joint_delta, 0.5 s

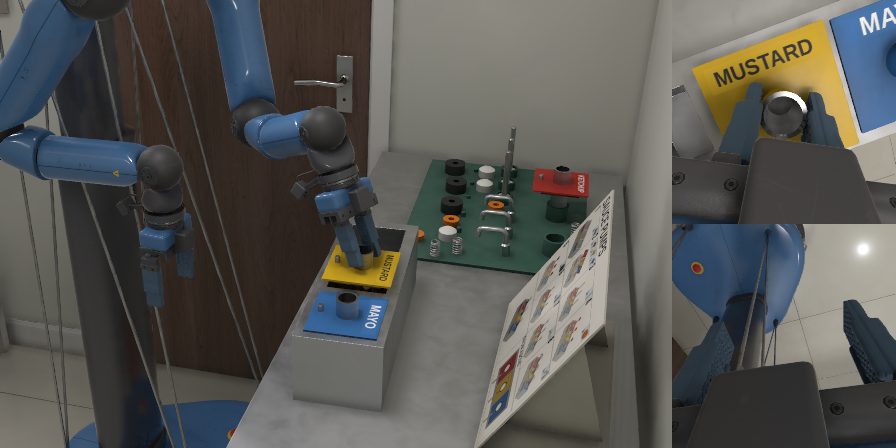R joints -1 -46 140 0 -93 1, 162 -215 92, 0 0 -100, -1 -100 0, 94. L joints -43 16 99 -9 -92 19, 485 -120 167, 39 -15 -91, -37 -93 0, 35. Torso joints 786. Base. Camera 892 -1373 925, -30 83 -47, 94 35 1

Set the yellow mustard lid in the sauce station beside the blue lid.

R501500500500500499500 L500492479500529505465 B500500500
